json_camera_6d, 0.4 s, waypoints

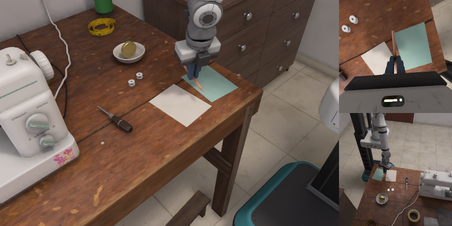R 67 -112 827, -5 55 83, 93 -28 24, 7. Camera 1351, -3 -70 -71
{"arm": {"position": [0.067, -0.112, 0.827], "rotation": [-0.362, -0.786, 0.501, 0.931, -0.275, 0.242], "gripper": 0.007}}

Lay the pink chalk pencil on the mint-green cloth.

{"arm": {"position": [0.111, -0.110, 0.871], "rotation": [-0.243, -0.816, 0.525, 0.970, -0.191, 0.153], "gripper": 0.000}}
